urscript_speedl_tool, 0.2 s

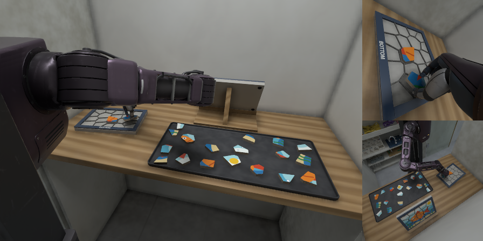R -225 432 791, -1 100 1, -62 -2 78, 16, tips 12 20 104, 13 58 105, 5 38 53, -9 36 47, -18 35 43. Base. Camera 1307, 0 50 87, 100 0 0

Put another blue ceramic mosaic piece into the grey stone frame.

speedl(in_tool([0.008, 0.016, 0.018, 0.02, 0.02, -0.04]), a=5)
rq_move(255)
set_thumb([0.000, 0.000, 0.000])
set_index([0.000, 0.000, 0.000])
set_middle([0.000, 0.000, 0.000])
set_ring([0.000, 0.000, 0.000])
set_little([0.000, 0.000, 0.000])
set_base([0.000, 0.000, 0.00])
